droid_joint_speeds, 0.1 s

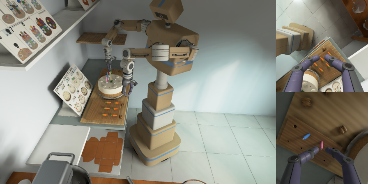R joints 84 59 -124 86 -51 -1 29, 340 -471 932, 0 0 -100, 3 100 0, 16, tips 0 -16 145, 0 16 146. L joints 108 16 -115 85 -72 18 0, 435 183 1121, 0 0 -100, 94 35 0, 12, tips 0 15 146, 0 -14 147. Torso joints 685. Base. Camera 835 1043 1893, -38 -68 -62, -88 47 3

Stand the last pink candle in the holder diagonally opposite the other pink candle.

[-0.26, -0.13, 0.01, -0.24, 0.21, 0.02, -0.05, 0.91, 0.000, 0.013, 0.003, 0.000, -0.018, 0.004, 0.00, 0.00, 0.00, 0.01, 0.00, 0.00, 0.01, 0.91, 0.000, 0.000, 0.000, 0.000, 0.000, 0.000, 0.000, 0.000, 0.000, 0.00]
